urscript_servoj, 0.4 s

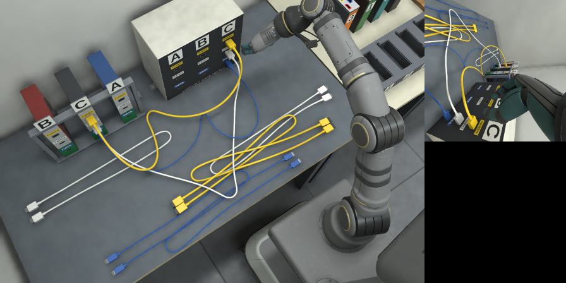R joints 24 25 13 64 41 76 -120, 577 1 227, 53 6 -85, -5 100 4, 12, tips 12 22 104, 13 57 105, 6 36 62. Torso joints 443. Base. Camera 87 436 1127, 32 -21 -92, -54 -84 0
servoj([0.4149, 0.4393, 0.2353, 1.1151, 0.7232, 1.3337, -2.0980])
rq_move(216)
set_thumb([0.012, 0.022, 0.104])
set_index([0.013, 0.057, 0.105])
set_middle([0.006, 0.036, 0.062])
set_torso([0.443])
set_base([0.000, 0.000, 0.0000])

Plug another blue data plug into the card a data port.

servoj([0.4181, 0.4432, 0.2347, 1.1093, 0.7249, 1.3397, -2.0991])
rq_move(214)
set_thumb([0.012, 0.021, 0.104])
set_index([0.013, 0.058, 0.105])
set_middle([0.005, 0.036, 0.063])
set_base([0.000, -0.016, 0.0019])
